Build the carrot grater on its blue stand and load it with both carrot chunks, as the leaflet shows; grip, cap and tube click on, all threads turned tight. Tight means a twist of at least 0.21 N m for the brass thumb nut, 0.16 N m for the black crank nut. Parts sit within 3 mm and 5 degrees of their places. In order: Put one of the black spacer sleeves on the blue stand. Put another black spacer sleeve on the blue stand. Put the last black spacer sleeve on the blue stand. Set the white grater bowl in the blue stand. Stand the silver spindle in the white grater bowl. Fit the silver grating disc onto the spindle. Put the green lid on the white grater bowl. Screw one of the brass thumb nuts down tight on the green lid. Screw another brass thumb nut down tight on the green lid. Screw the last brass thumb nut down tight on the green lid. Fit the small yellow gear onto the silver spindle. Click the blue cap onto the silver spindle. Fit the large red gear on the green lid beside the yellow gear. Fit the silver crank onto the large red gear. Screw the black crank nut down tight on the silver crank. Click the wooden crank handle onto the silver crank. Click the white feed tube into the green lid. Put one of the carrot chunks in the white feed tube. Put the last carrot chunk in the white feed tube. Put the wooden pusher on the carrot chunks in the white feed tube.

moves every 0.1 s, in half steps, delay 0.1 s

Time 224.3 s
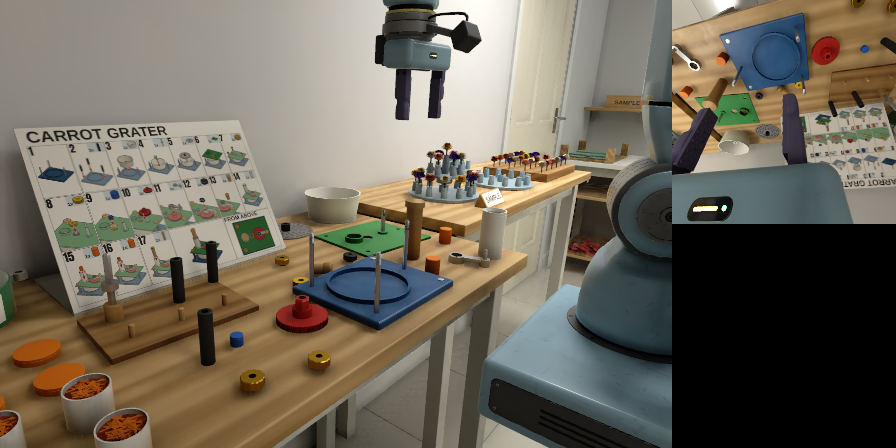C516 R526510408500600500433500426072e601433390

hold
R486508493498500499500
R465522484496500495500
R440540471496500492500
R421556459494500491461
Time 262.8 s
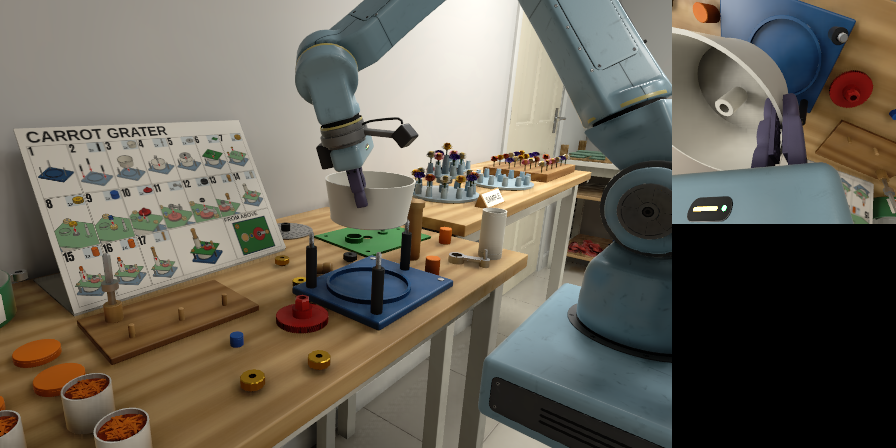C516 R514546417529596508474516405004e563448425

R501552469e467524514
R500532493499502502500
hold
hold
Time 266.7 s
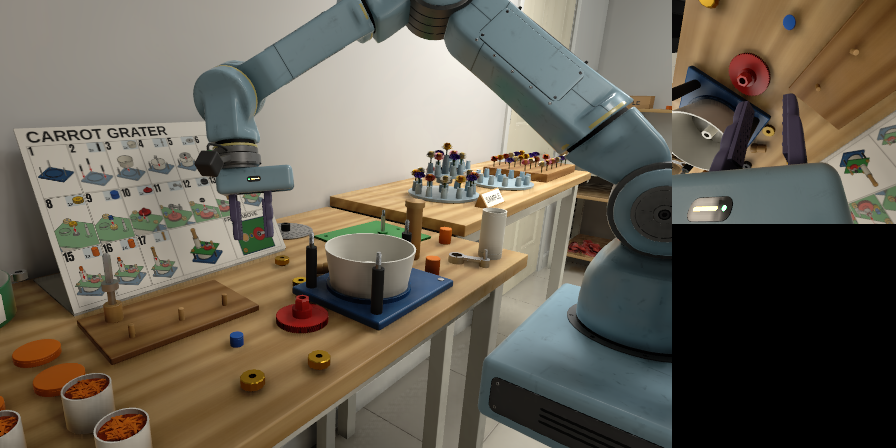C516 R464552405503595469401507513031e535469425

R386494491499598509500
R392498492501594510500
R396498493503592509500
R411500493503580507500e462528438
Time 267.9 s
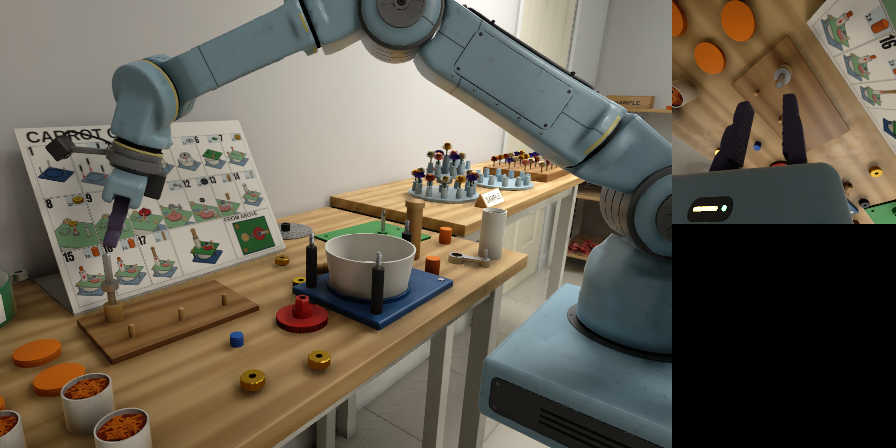C516 R427551402467594489468500595031e522479405

R493490510500452500500
R492502509500438500500
R491522506500442500500
R491540499500456500500
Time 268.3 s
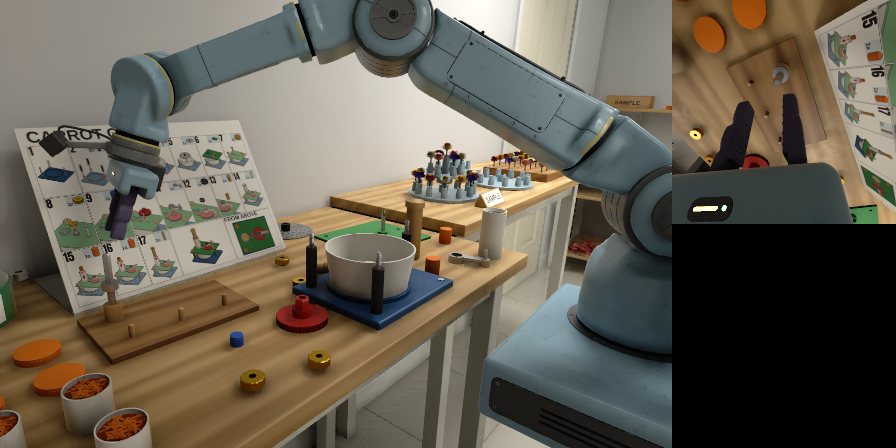C516 R426550404473594477435500576031e518487412

R492550490501474498500
R493552486501490498500
R494546484
R495536487500500500469
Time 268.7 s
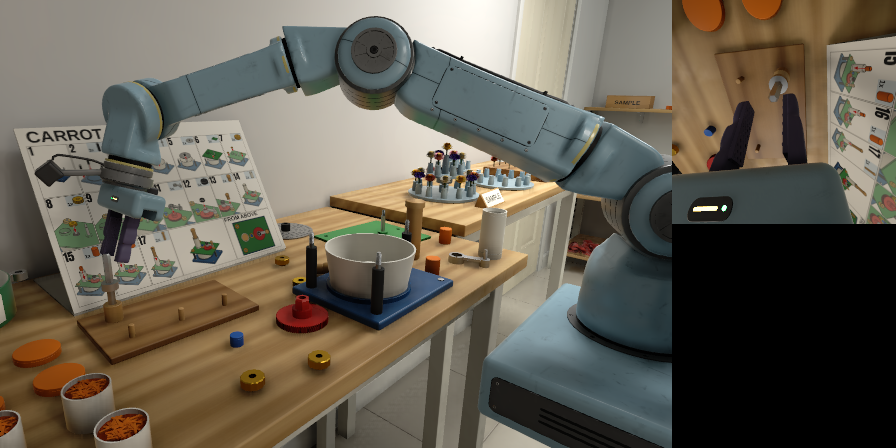C516 R424561402478594474423500564031e514495411

R498520492
R501508496
hold
hold
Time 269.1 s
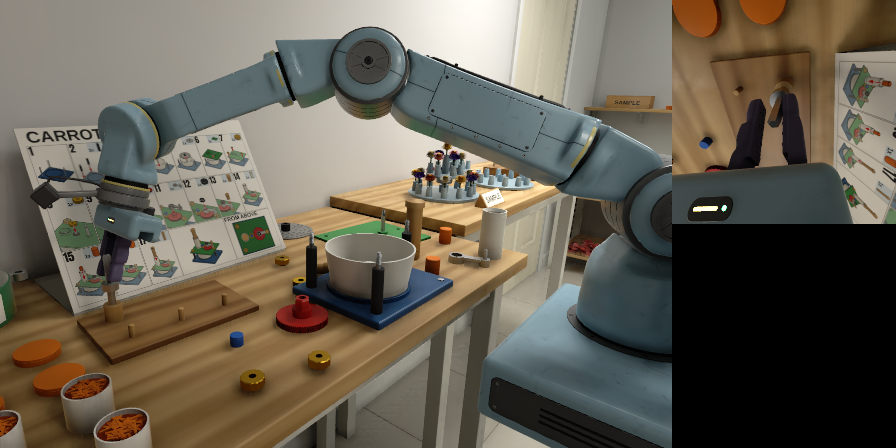C516 R424564401478594474423500564010e514496411

hold
hold
hold
R500478500
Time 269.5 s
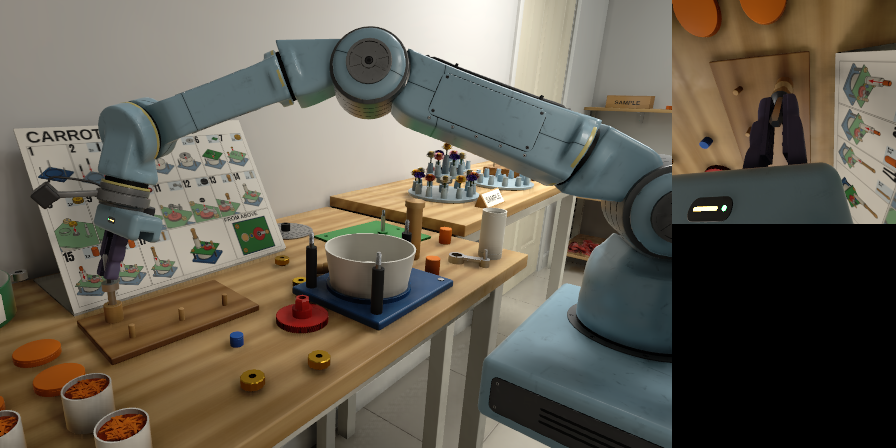C516 R424564401478594474423500564009e514496411

R503456499
R518448505500498500500
R537454513500494500500
R564456524500490500500e551424539
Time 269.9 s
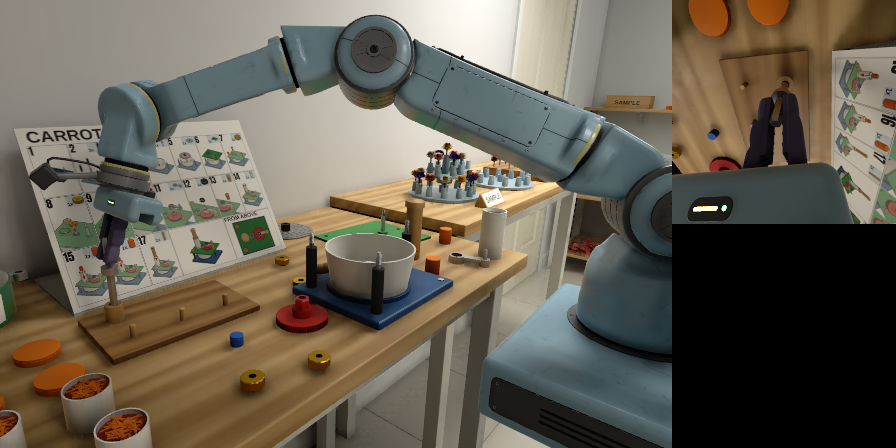C516 R426556402478594474423500563009e518488412

R588458530500488500500e569412549
R606460535498484499500
R614464536498482499500
R615468537498484499500
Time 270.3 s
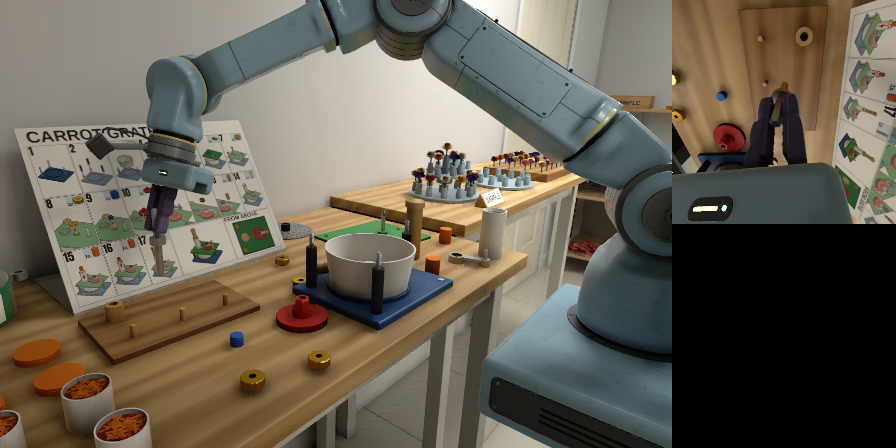C516 R446547408480594471416499555009e535469422

R612474537499484497500
R616478539501482498500
R617480538501482498500e586448527
R617486538498482499500
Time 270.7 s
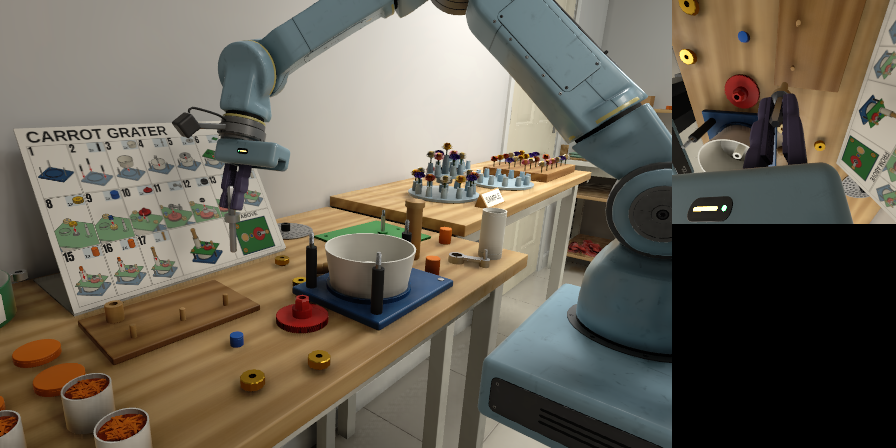C516 R471542415484594470410499544009e554455428

R616492539498482499500
R617500538499482497500
R614508536499484497500
R611522536498484499500
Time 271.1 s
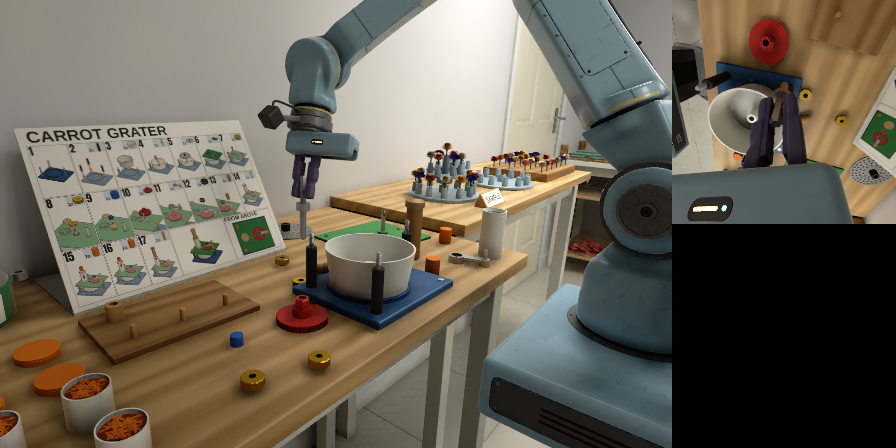C516 R496541423489594468405499532009e571447430

R600530534500484500500
R576536527501488498500e535496519
R548534515499494497500
R523522508498496499500
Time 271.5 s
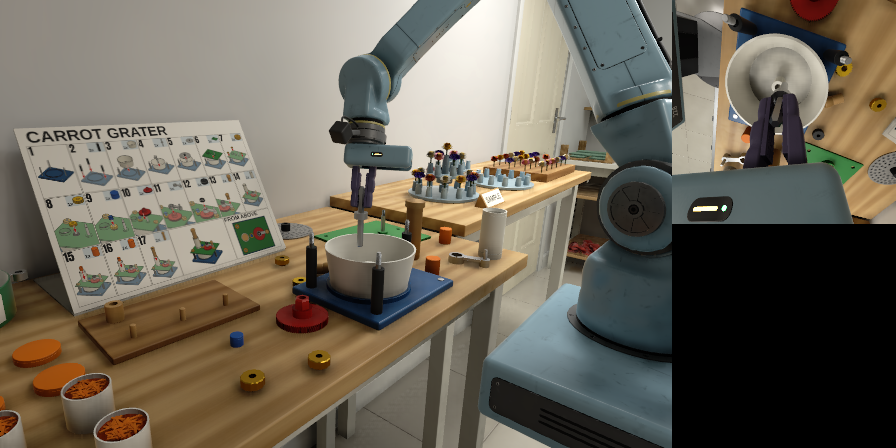C516 R515547429492594467403499522009e579446433

R508508503500498500500
hold
hold
hold
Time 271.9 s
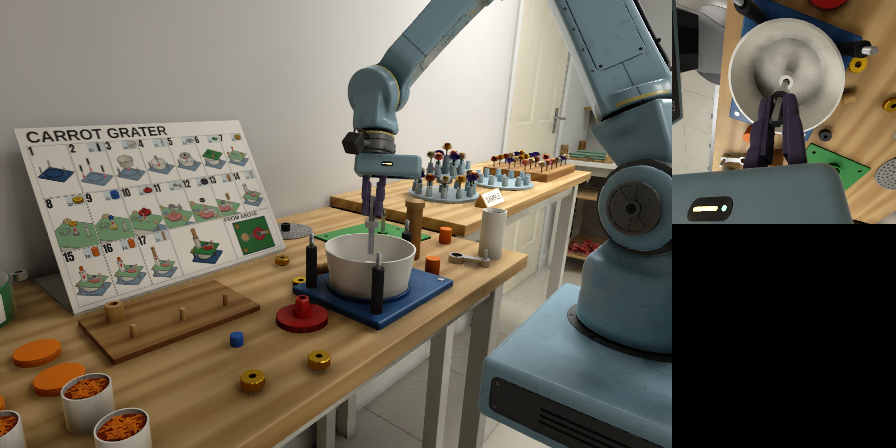C516 R517549430493594467402500521009e579446434

R499514502501508498500
R496526502501514496500
R497526501499510497500
R500518500
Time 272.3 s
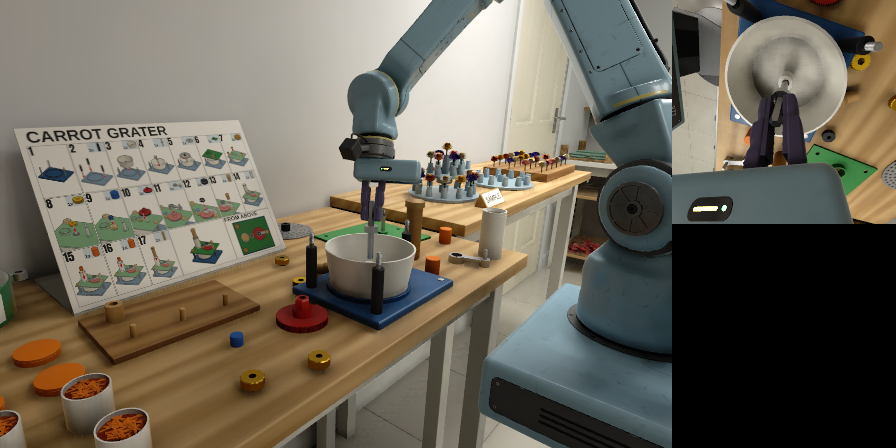C516 R516553430492594467404501527009e577447435

R500508500
hold
hold
hold
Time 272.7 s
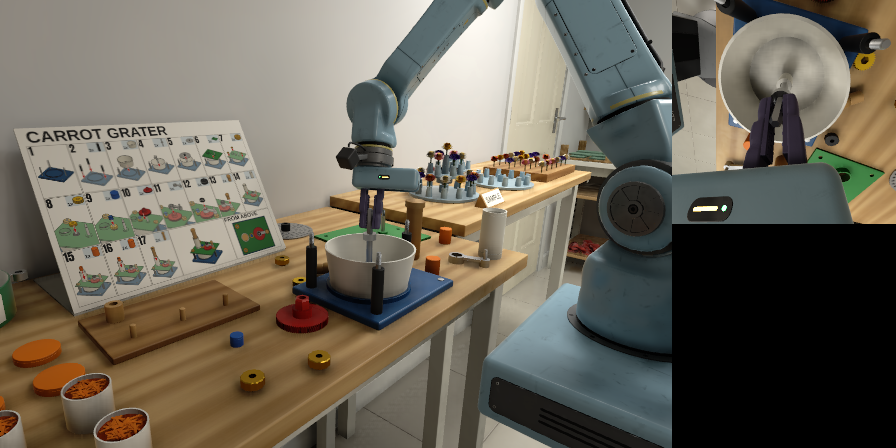C516 R516555430492594467404501528009e576448436

R500520500
R500538500
R500538500
R501526498500498500511
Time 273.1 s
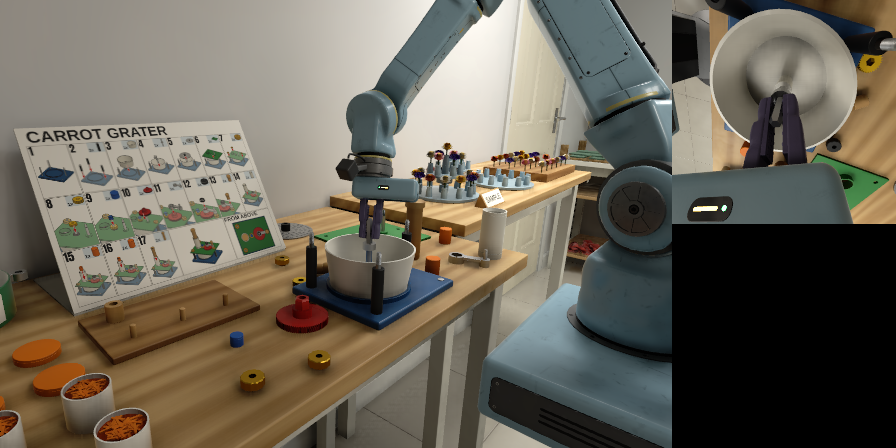C516 R516561430492594467404501528009e573451439

R500514500
hold
hold
hold
